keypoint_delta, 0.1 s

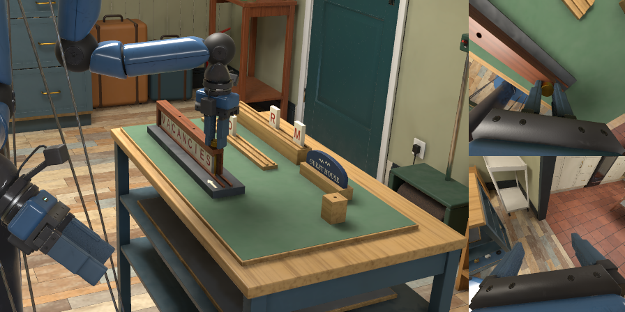R -163 497 818, 80 58 -11, 7 -28 -96, 94. L -19 596 1548, 0 100 -1, 82 0 -57, 24. Base. Camera 720, 2 38 93, 100 -4 0

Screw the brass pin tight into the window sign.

R500500500 L499499501475501509527500495 B500500500
